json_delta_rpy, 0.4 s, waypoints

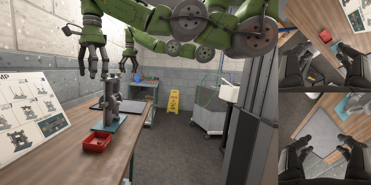R 550 -303 286, 0 0 -100, 71 71 0, 70, tips 18 -43 147, 18 43 146, -18 43 146, -18 -43 147. L 565 191 286, 0 1 -100, 77 -64 0, 70, tips 18 43 147, 18 -43 147, -18 -43 146, -18 43 146. Base. Camera 334 649 318, 14 -97 -18, -99 -15 6

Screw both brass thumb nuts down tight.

{"done": true}
